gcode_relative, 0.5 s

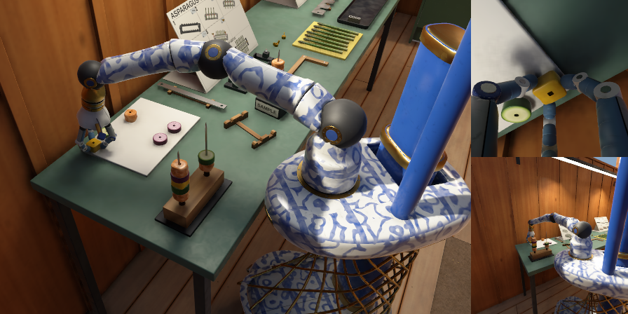R 640 -362 830, 16 -11 -98, 93 -31 19, 35, tips 0 -26 145, 21 12 146, -23 13 145. Base. Camera 518 672 1676, -22 -70 -68, -96 27 3

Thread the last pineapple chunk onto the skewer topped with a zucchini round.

G91 G1 X0.1 Y-0.1 Z14.3 A0.0 B0.0 C0.0 S20.2
M100 (thumb) 0.0 -1.7 0.4
M100 (index) 2.5 1.5 1.5
M100 (middle) -2.4 1.5 1.3
